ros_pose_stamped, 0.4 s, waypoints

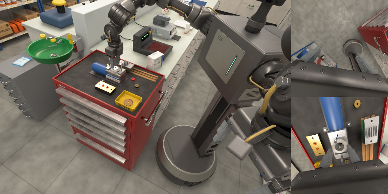R 616 -246 1011, 0 0 -100, -61 -79 0, 46. L 421 478 1255, 0 0 -100, 0 -100 0, 110. Camera 664 564 1576, -22 -66 -72, -97 21 10
right_pose: {position: {x: 0.6161, y: -0.2463, z: 1.0106}, orientation: {x: 0.947, y: -0.321, z: -0.002, w: 0.000}}
right_gripper: {position: 0.0457}
left_pose: {position: {x: 0.4211, y: 0.4775, z: 1.2555}, orientation: {x: 1.000, y: 0.000, z: -0.001, w: 0.000}}
left_gripper: {position: 0.1100}

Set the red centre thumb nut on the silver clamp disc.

right_pose: {position: {x: 0.5902, y: -0.2430, z: 1.0789}, orientation: {x: 0.971, y: -0.240, z: -0.001, w: 0.000}}
right_gripper: {position: 0.0367}
left_pose: {position: {x: 0.4203, y: 0.4780, z: 1.2556}, orientation: {x: 1.000, y: 0.000, z: 0.000, w: 0.000}}
